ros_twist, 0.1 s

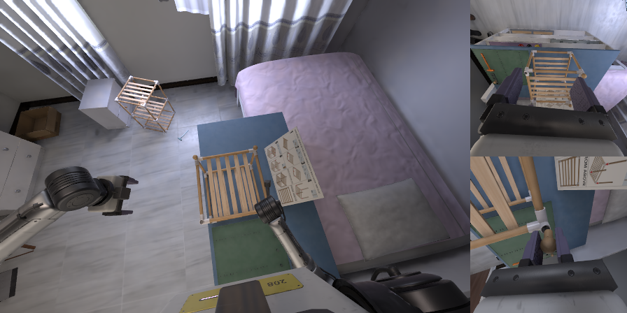R 222 -172 331, 0 -27 -96, 1 -96 27, 24. L 337 322 543, 1 -5 -100, 99 -14 1, 84. Base. Camera 215 -10 1064, 36 -6 -93, -17 -98 0

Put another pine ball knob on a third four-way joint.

right_twist: {linear: {x: 0.008, y: -0.002, z: -0.029}, angular: {x: -0.10, y: -0.01, z: 0.04}}
right_gripper: {position: 0.000}
left_twist: {linear: {x: 0.000, y: 0.000, z: 0.000}, angular: {x: 0.00, y: 0.00, z: 0.00}}
left_gripper: {position: 0.084}
cmd_vel: {linear: {x: 0.000, y: 0.000}, angular: {z: 0.00}}
